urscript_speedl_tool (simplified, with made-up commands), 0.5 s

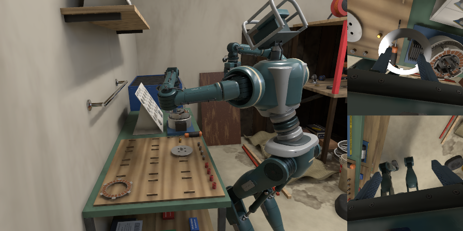R 368 249 1454, 0 100 0, 79 0 62, 110. L -13 361 1245, 1 100 -2, -5 2 100, 56. Base. Camera 536, -1 30 95, 100 5 0

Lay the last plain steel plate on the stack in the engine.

right: speedl(in_tool([0.000, 0.000, 0.000, 0.00, 0.00, 0.00]), a=5)
right: rq_move(0)
left: speedl(in_tool([-0.057, 0.235, 0.000, 0.00, 0.00, 0.00]), a=5)
left: rq_move(117)
set_base([0.000, 0.000, 0.000])
